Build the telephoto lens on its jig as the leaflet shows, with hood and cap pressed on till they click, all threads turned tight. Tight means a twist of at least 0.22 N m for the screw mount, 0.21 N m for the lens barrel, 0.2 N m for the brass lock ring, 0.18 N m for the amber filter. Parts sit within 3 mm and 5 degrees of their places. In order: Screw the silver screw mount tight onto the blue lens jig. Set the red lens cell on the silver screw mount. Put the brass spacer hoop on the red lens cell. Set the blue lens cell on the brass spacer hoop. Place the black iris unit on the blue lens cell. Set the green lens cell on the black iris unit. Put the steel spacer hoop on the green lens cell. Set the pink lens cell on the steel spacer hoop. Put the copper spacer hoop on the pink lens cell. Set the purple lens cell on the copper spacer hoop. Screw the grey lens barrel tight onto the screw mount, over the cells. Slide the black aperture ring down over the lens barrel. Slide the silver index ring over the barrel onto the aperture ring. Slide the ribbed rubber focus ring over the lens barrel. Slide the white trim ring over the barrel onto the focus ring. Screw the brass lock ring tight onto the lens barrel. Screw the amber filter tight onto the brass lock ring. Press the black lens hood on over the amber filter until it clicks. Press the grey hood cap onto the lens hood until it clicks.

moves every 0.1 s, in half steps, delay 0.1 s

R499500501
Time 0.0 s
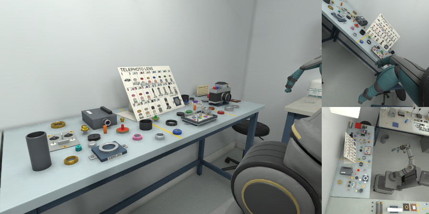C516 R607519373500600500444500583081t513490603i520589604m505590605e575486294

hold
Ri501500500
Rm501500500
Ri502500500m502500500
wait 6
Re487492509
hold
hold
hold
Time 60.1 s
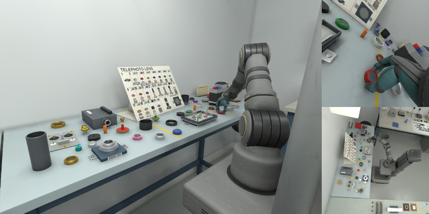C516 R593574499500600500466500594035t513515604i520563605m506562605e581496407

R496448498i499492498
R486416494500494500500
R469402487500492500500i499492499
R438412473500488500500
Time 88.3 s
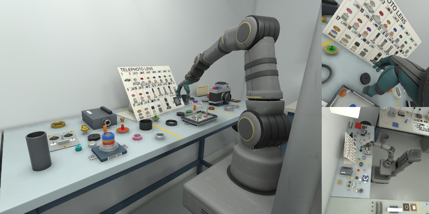C516 R532549476500600500446500584055t513505604i520573605m505573605e568480382

hold
R499500499
hold
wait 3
B501498500
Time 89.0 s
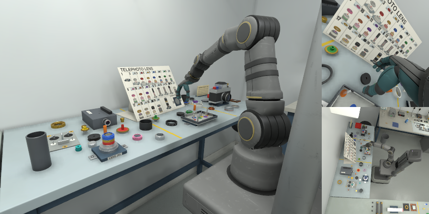C516 R531549475500600500446500584055t513505604i520573605m505573605e568480382

B505490500
R500500503 B510479500
B515468500
B519459500
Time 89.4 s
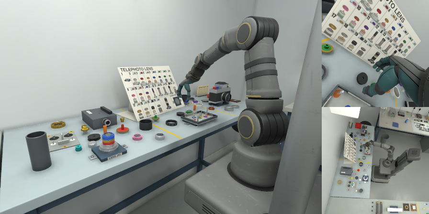C516 R534548481500600500446500584055t513505604i520573605m505573605e570480386

B523452500
B526446500
B528442501
B528440501
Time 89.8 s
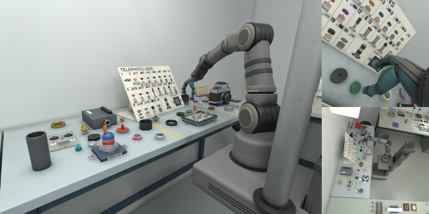C516 R544548502500600500446500584055t513505604i520573605m505573605e579480406

B528440500
B527443500
B525447500
B522454500
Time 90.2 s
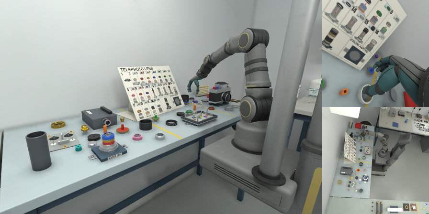C516 R557549531500600500446500584055t513505604i520573605m505573605e593480437

B518462500
B513472500
B508483500
hold
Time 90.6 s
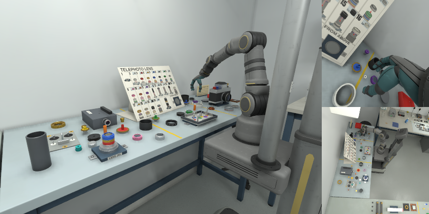C516 R563549544499600500446500584055t513505604i520573605m505573605e599480450

hold
hold
hold
hold
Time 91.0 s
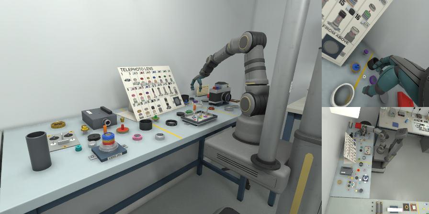C516 R563549543500600500446500584055t513505604i520573605m505573605e599480450

hold
R501502504
R503508524500506500500
R506518551500514500500
R510528580500522500500
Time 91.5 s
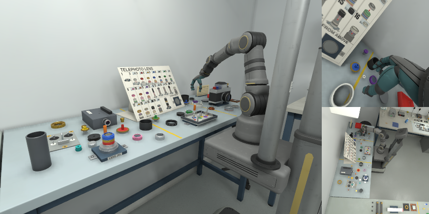C516 R563549545500600500447500585055t513505604i520573605m505573605e599481453

R514536601500526500500
R516540613500530500500
R516542618500532500500
R515544621501532499500
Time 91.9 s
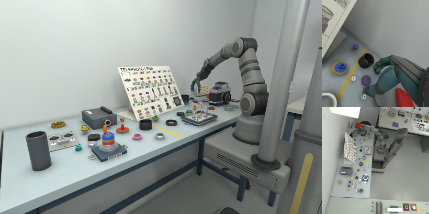C516 R565554559500600499459500591055t513505604i520573605m505573605e596486463

R514544617501530499500
R513540607503528500500
R511532593503524500500
R508522563503518500500
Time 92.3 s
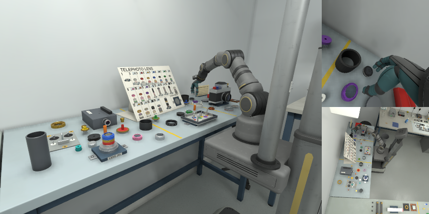C516 R567561578500600499475501597055t513505604i520573605m505573605e591499478

hold
hold
hold
hold
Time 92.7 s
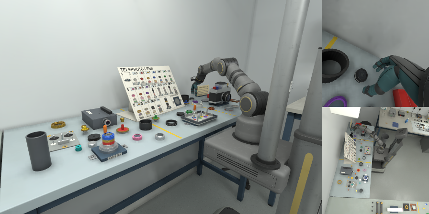C516 R568564586500600500483500599055t513505604i520573605m505573605e589508484

R484516503
R470532506
R471544504
R483546502
